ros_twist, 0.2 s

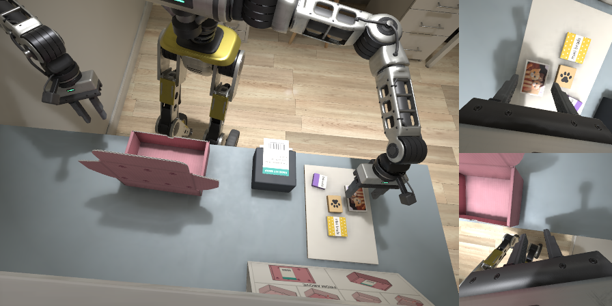R 404 -132 955, 20 23 -95, 52 -85 -9, 33. L 351 652 875, 23 6 -97, 28 -96 0, 67. Base. Camera 657 304 1586, -39 -7 -92, -30 95 5

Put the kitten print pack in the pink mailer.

right_twist: {linear: {x: 0.000, y: 0.000, z: 0.000}, angular: {x: 0.00, y: 0.00, z: 0.00}}
right_gripper: {position: 0.033}
left_twist: {linear: {x: 0.001, y: -0.001, z: -0.111}, angular: {x: 0.00, y: 0.00, z: 0.00}}
left_gripper: {position: 0.067}
cmd_vel: {linear: {x: 0.000, y: 0.000}, angular: {z: 0.00}}
